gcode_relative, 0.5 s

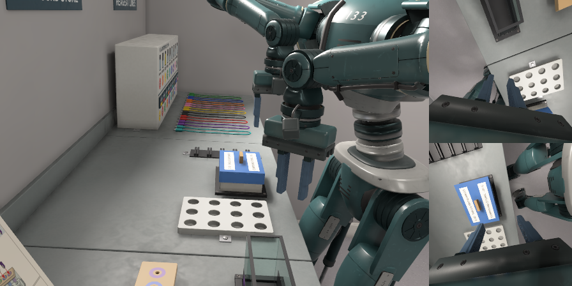R 254 -9 177, 0 0 -100, -98 18 0, 69. L 305 272 137, 0 0 -100, 71 -70 0, 30. Base. Camera 556 856 426, -17 -93 -32, -99 16 5

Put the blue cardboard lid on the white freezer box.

T1 G91 G1 X-1.0 Y0.3 Z0.7 A0.0 B-0.2 C-0.5 S69.5
